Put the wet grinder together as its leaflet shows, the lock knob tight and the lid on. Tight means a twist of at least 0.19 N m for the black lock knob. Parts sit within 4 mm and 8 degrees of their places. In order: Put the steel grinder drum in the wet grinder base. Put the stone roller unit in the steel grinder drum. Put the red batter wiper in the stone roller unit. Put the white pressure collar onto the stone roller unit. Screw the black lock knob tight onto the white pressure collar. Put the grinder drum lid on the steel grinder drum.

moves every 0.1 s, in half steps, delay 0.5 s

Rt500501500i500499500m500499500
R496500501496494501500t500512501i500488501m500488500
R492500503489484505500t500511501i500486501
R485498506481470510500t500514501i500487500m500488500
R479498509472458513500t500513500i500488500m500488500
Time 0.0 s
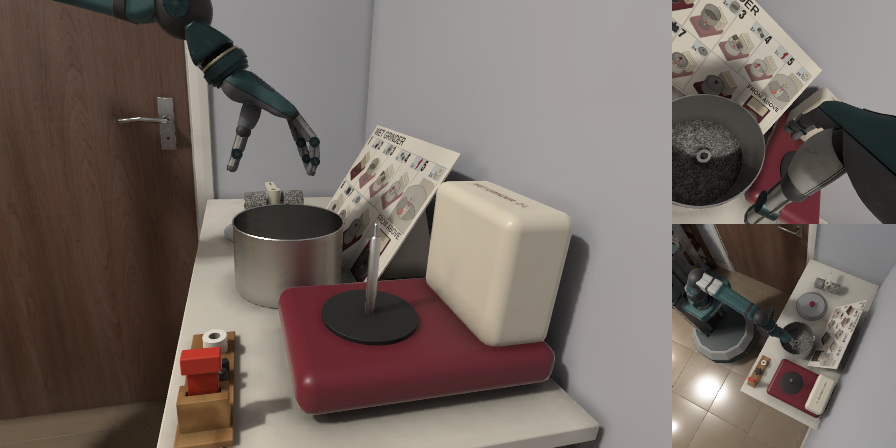C519 R476532406500600499599500514096t515488623i521606624m504606625e360472388

R472498513468448514500t500511500i500495500m500488500
R468496512466440516500t500505500i500495500m500495500
R466498512465436518500t500501500i500499500
R464500512467434520500t500507500i500494500m500498500
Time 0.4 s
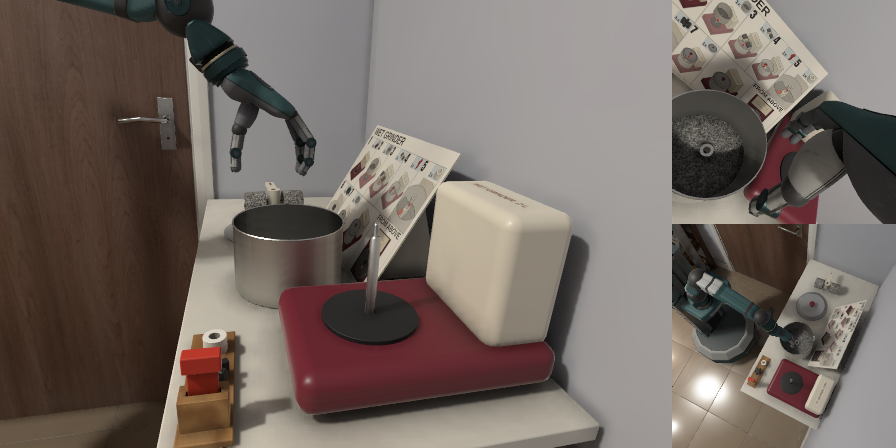C519 R474532406497600491597505525078t515500624i521591625m504594625e361472388

R464498512471432520500t500499500i500499500m500499500
R464496512473432519500t500509500i500494500m500496500
R462498511475430519500t500499500i500501500m500499500
R461498507477430519500
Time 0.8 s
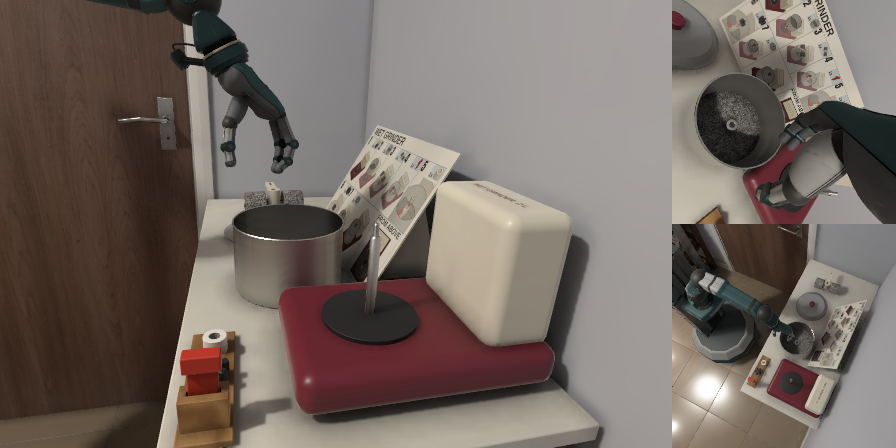C519 R467531408496593465576526560060t515510625i521584625m504585625e363473390

R461500507481430520500t500496500
R459502507483428522500
R457504507485428522500
R455508506489428523500
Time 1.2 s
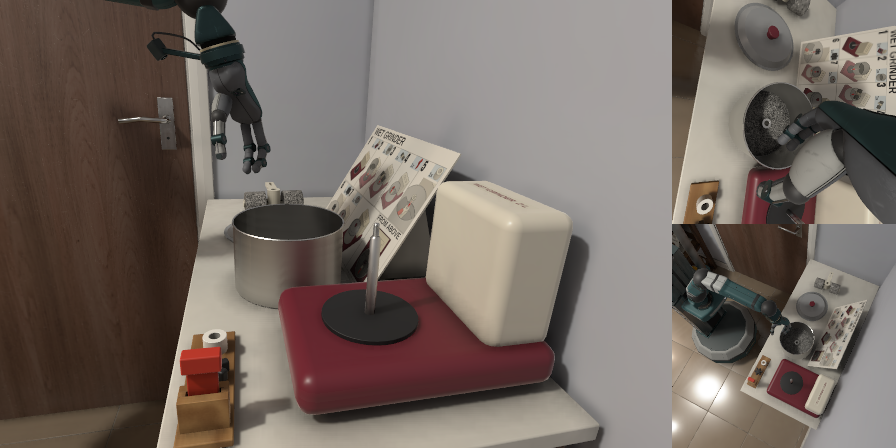C519 R460530409508584446533549581051t515515625i521580625m504582625e364474393

R451510506491428523500
R451514506493428523500
R449516505497428524500
R447520505499430526500
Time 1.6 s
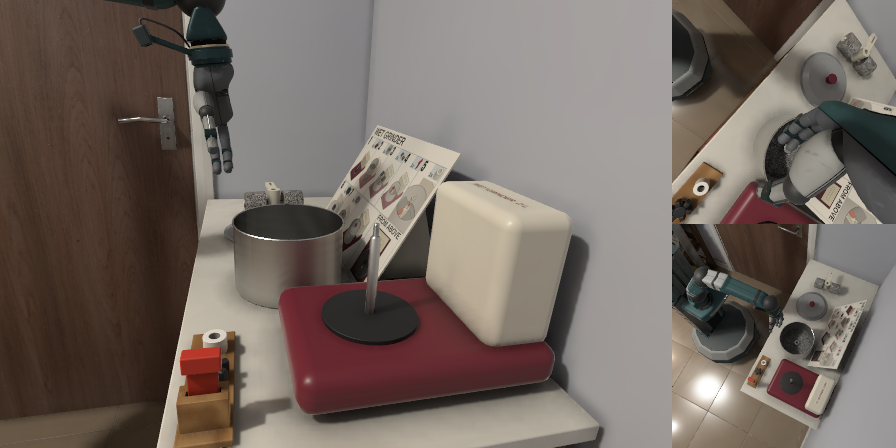C519 R452530411526579445480560577056t515512625i521582625m504582625e362473394

R445522503501430526500
R445524503504430529500
R449522504507434527500
R457520505507442525500
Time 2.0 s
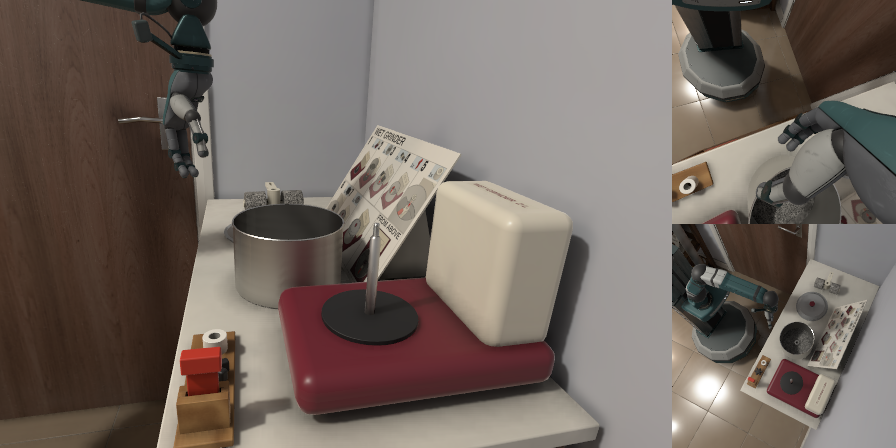C519 R441533413539582459434556550056t515511625i521582625m504583625e358471395

R466516502505456521500
R476512501504470515500
R486508500503482508500
hold
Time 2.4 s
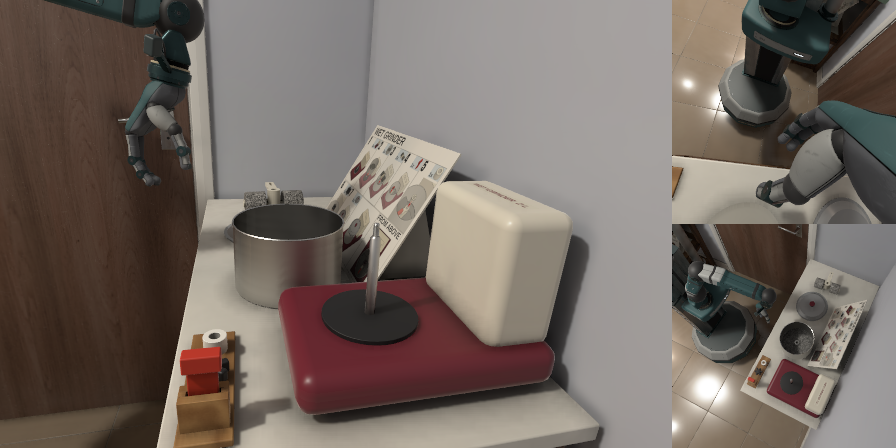C519 R430539415538591482409540508056t515511625i521582625m504583625e354469395

hold
hold
hold
B501500500
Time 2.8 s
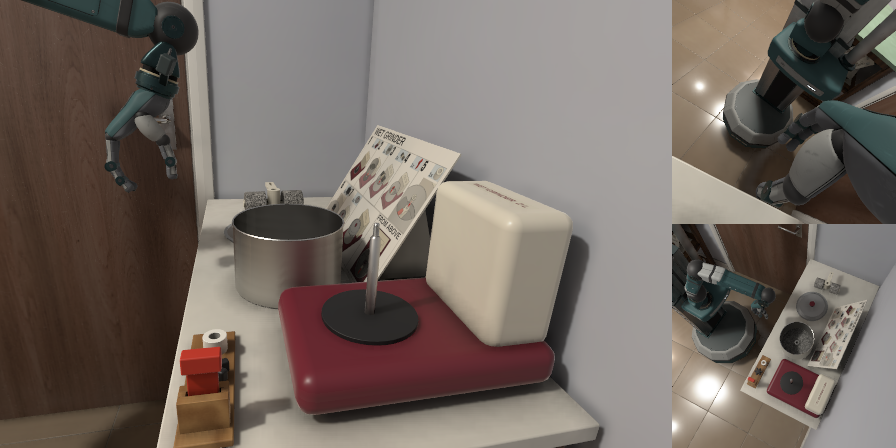C519 R423542416530595494405529486056t515511625i521582625m504583625e353469395

B510500500
B525500500
B540500500
B549500500
B553500500
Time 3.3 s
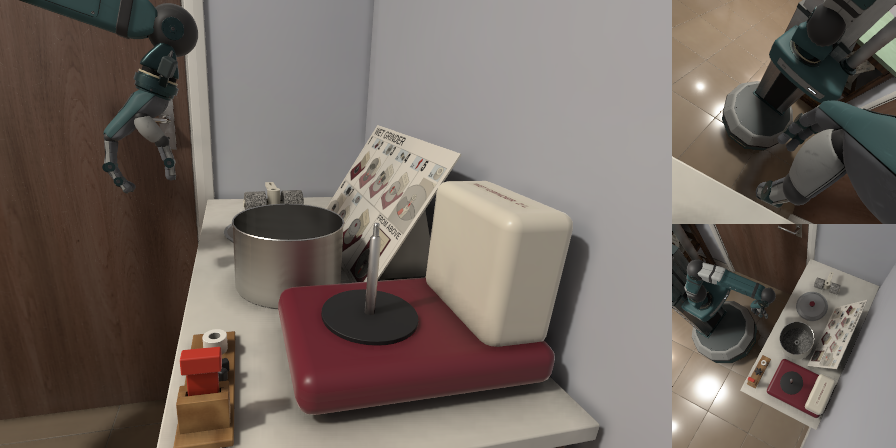C519 R423542416530595495405529486056t515511625i521582625m504583625e353469395

B549500500
B540500500
B525500500
hold
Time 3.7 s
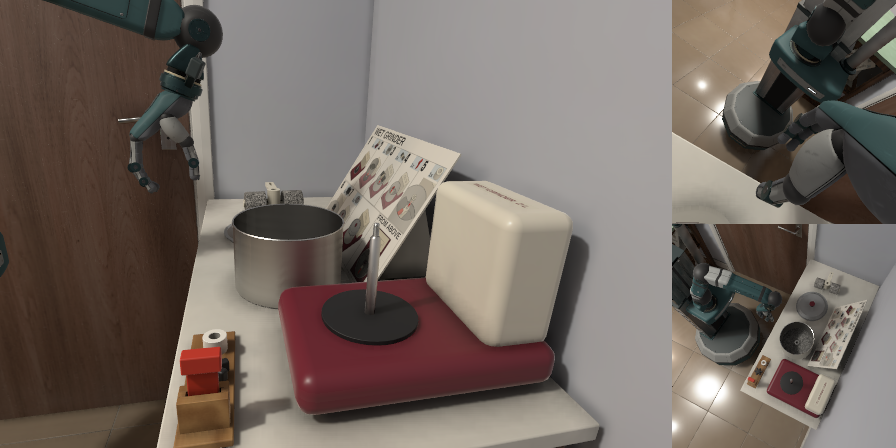C519 R439542418530595495405529486056t515511625i521582625m504583625e368469397

hold
hold
hold
hold
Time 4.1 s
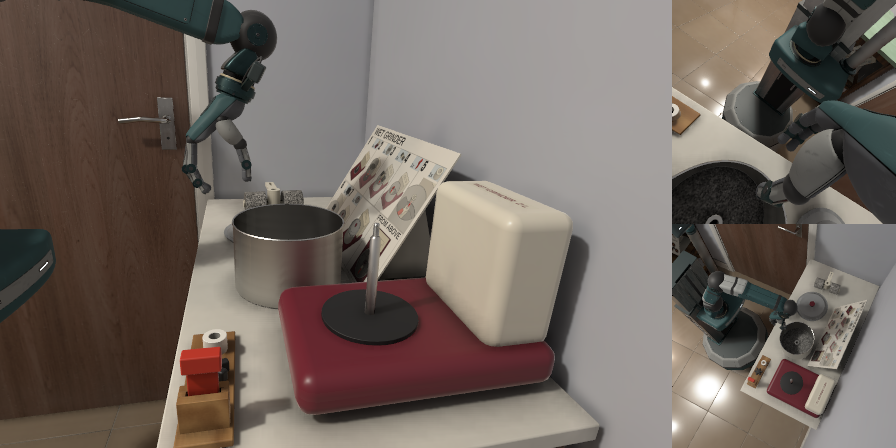C519 R456542421529595494405528486056t515511625i521582625m504583625e385469399

hold
R500518500
R500540500
R498562500
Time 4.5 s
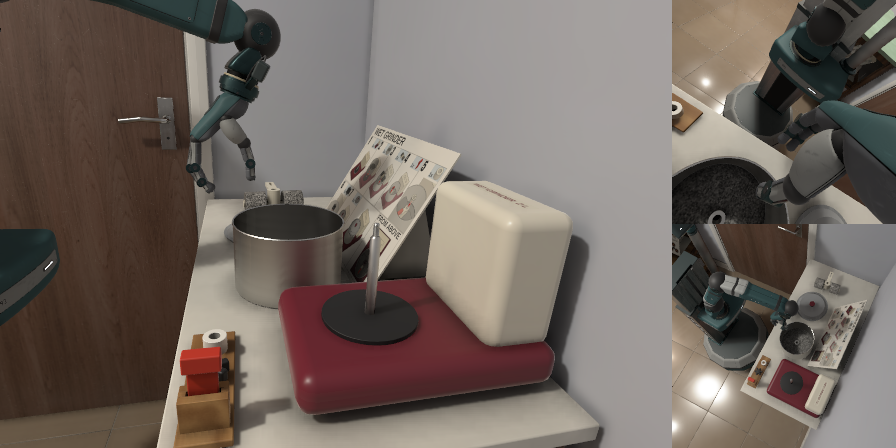C519 R456542421530595494405529486056t515511625i521582625m504583625e385469399

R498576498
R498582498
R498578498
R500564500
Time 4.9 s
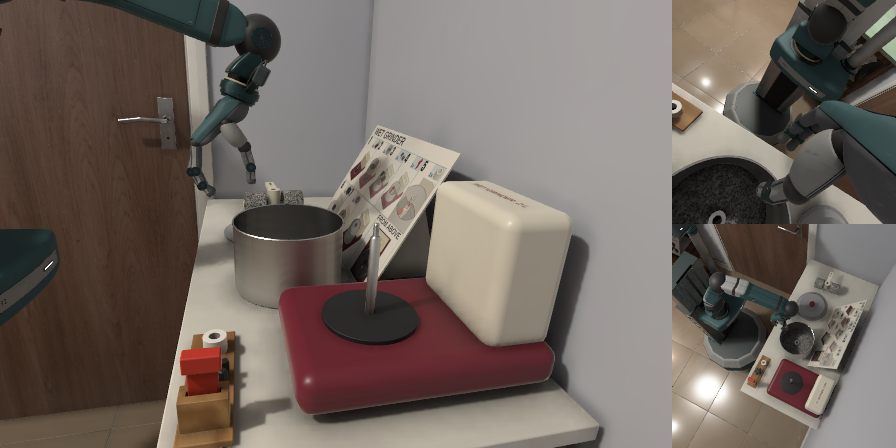C519 R456546421530595494405529486056t515511625i521582625m504583625e386469400

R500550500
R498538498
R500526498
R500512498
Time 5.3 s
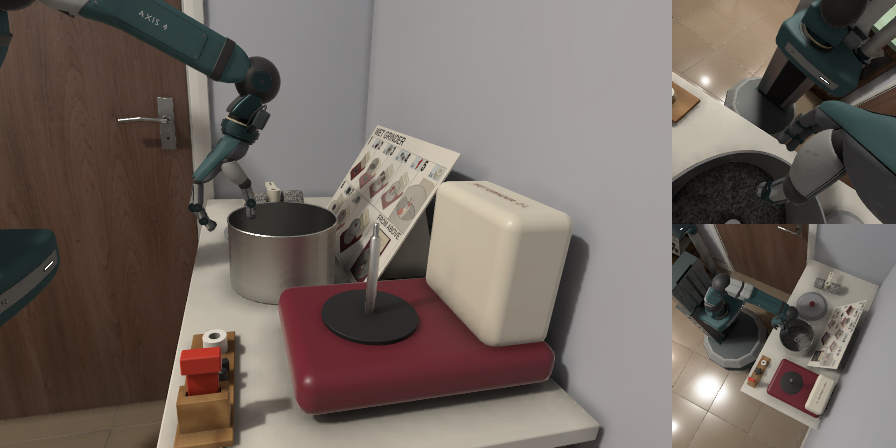C519 R455563420529595494405528486056t515511625i521582625m504583625e390471401

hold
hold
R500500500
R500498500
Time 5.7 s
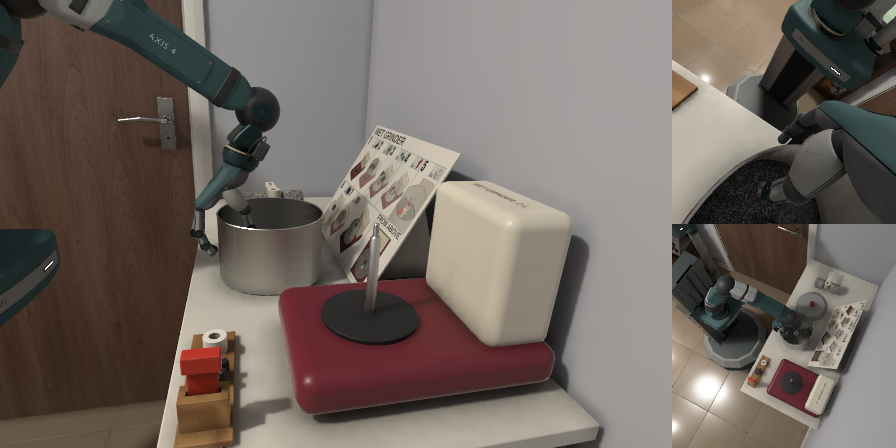C519 R455572420530595494405529486056t515511625i521582625m504583625e393473403

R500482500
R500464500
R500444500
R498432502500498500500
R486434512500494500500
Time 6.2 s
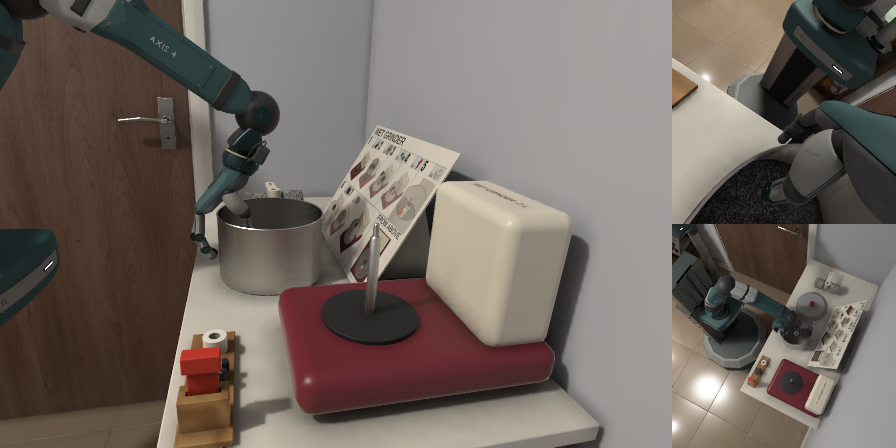C519 R455572420530595494405529486056t515511625i521582625m504583625e393473402

R473448525500490500500
R461484535500486500500
R459520537500486502500
R475550525500490502500
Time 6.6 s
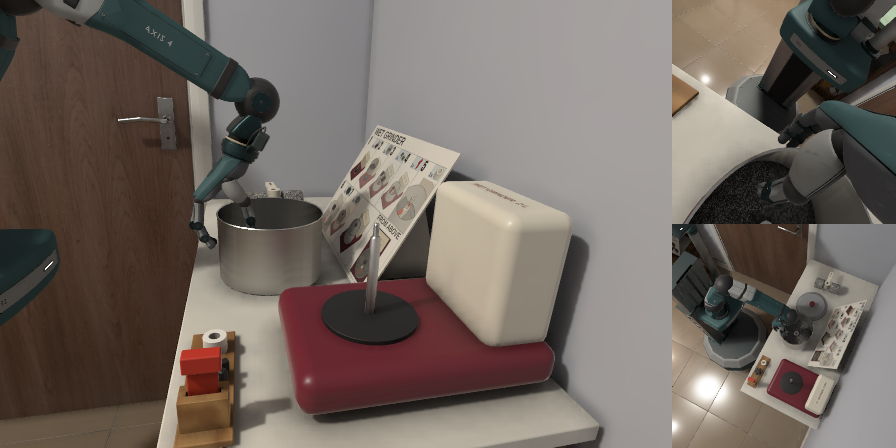C519 R455563420530595495405529486056t515511625i521582625m504583625e389471401

R493566507
R502560496500500500500
R501546496
R500532498
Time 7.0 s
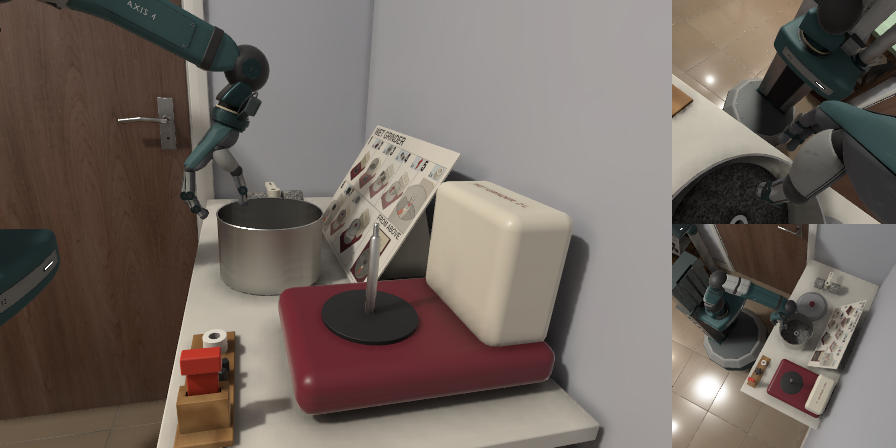C519 R449556427530595497407529478056t515511625i521582625m504583625e383469402

R500524498
R500512498
R500504498
hold
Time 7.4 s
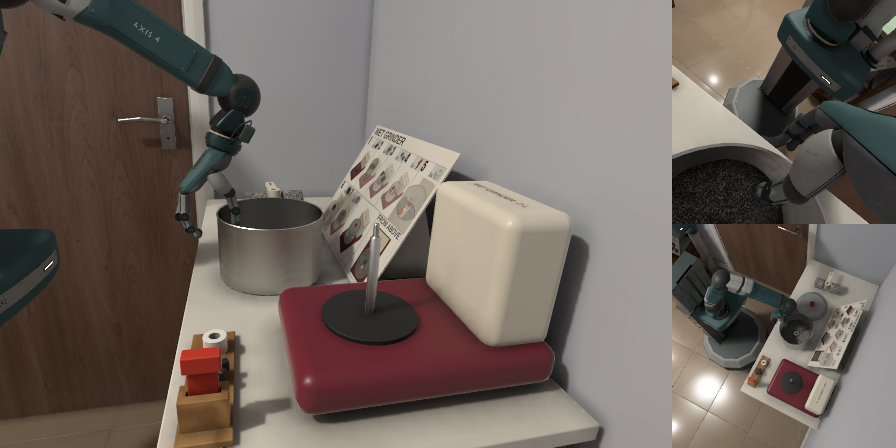C519 R447568429530595498407528475056t515511625i521582625m504583625e387470404

hold
Rt500507500i500493500m500493500
Rt499517500i501493501m499493502
Rt499522498i502485498m500486496
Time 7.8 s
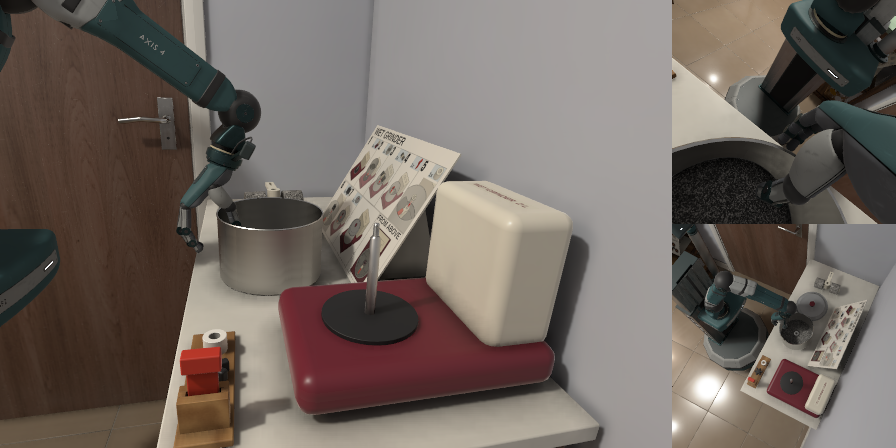C519 R447572429530595498407528476056t515511625i521582625m504583625e388471405

Rt501523497i501486498m500486496
Rt503522495i500486497m501486495
Rt503520495i499486496m501487494
Rt504520493i499487495m500488494
Rt504522491i499487494m500488493
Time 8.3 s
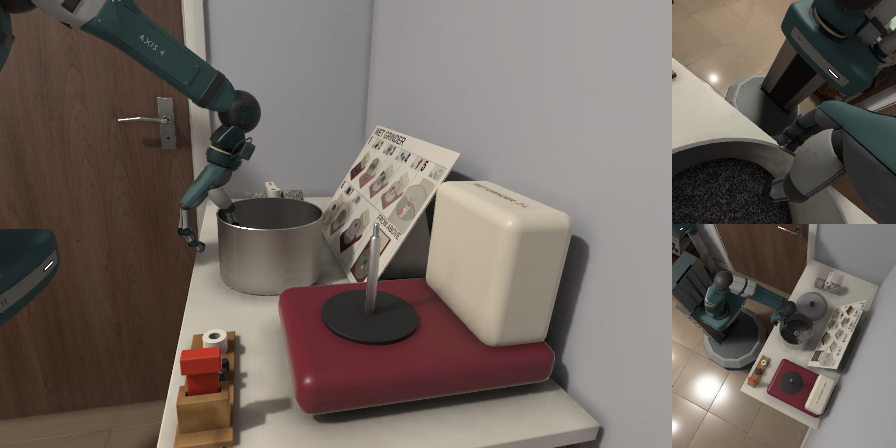C519 R447572428530595498407528476039t515522625i522576626m504576626e388471405

Rt504523489i498488493m500489492
Ri498488493m501489492
Ri499488493
Ri500488493m502491494
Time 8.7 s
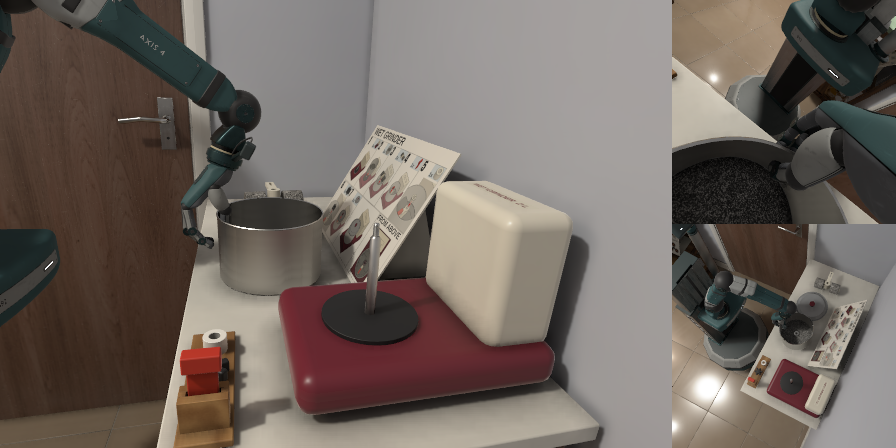C519 R447572429530595498407529476002t516540623i522557622m505558619e388471405

R498498498m500491495
R500492498502500496500t502524489
R502484500505500491500t502525488m500492496
R504468502508500485500
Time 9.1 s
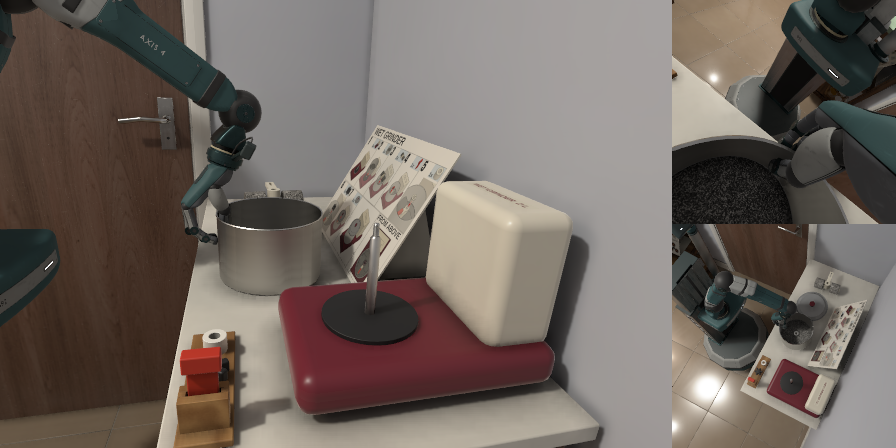C519 R447572429530595498407529475000t516541623i520552619m504555616e388471405

R504452502508500483500
R502438502508500483500
R501428504509502481500t504523489i501485492
R501428506508502483500t504523489
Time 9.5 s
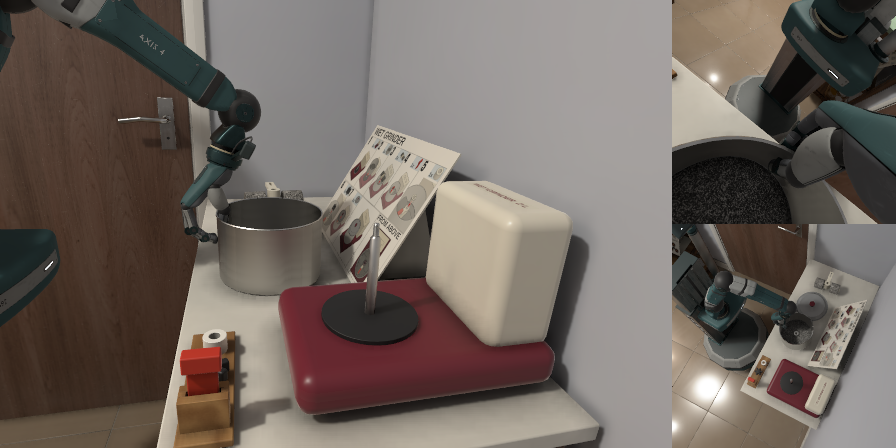C519 R447572429532595499408530475000t516540623i519552618m504555616e386470404

R495422507508500483500
R493436507t503522489
R493454507506500487500t502522489
R495478507
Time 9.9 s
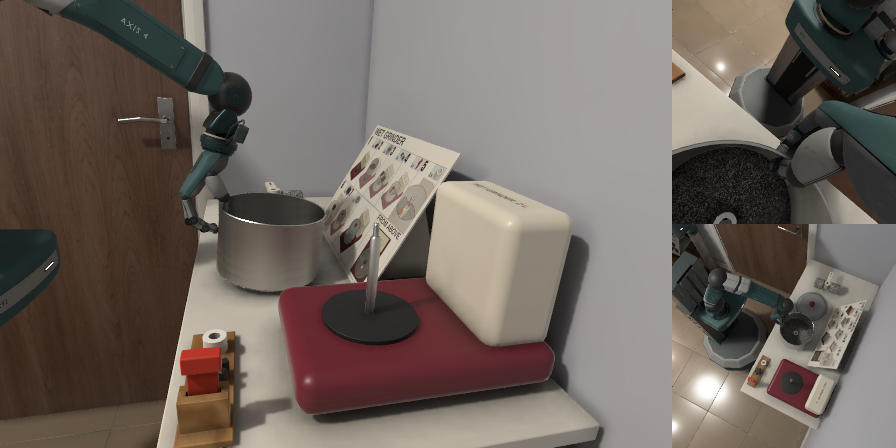C519 R448563429539592503411539476002t516543622i519559621m506560618e379467400

hold
R493488507
hold
hold
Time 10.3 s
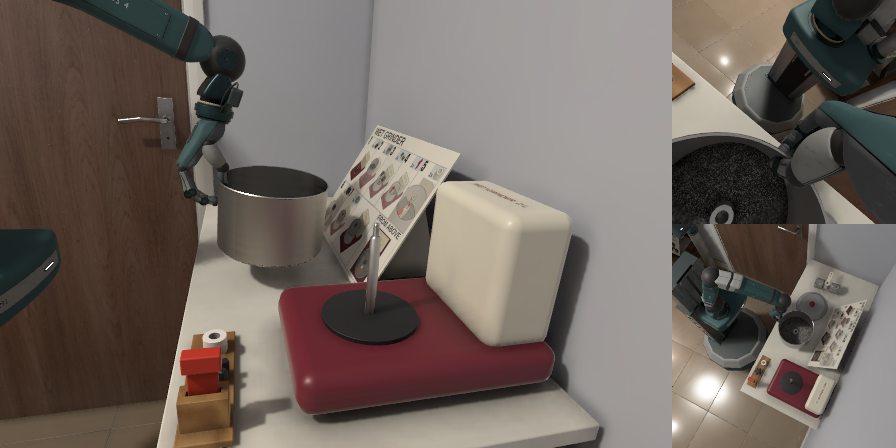C519 R449551429543590505413543478001t517543622i517558621m506560618e374465398

hold
R493474507
R493456505
R493438505506502487500
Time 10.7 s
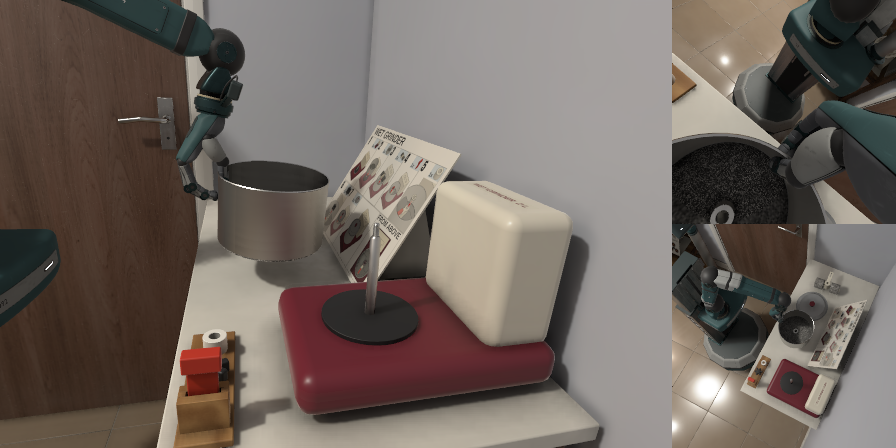C519 R449550429543590505413543478001t517543622i517559621m506560618e374465398

R494428503
R498414500506502487500
R504404497506504487500
R514398488506508487500t503522489
